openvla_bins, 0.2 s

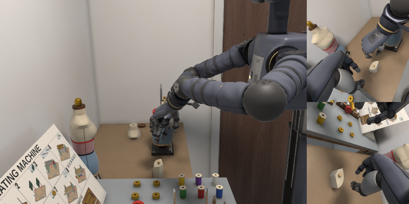R 31 155 1255, -13 90 41, -63 24 -74, 10, tips 15 29 124, 15 65 126, 6 43 74, -10 40 66, -22 39 60. L 62 99 1106, 19 86 48, 81 14 -57, 10, tips 14 -29 124, 15 -65 126, 6 -44 74, -10 -40 66, -21 -39 60. Base. Camera 680, -3 -96 -29

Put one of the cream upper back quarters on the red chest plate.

125 150 122 130 136 130 28 128 128 128 128 128 128 128 128 128 128 128 128 128 128 128 128 128 128 128 128 128 28 128 128 128 128 128 128 128 128 128 128 128 128 128 128 128 128 128 128
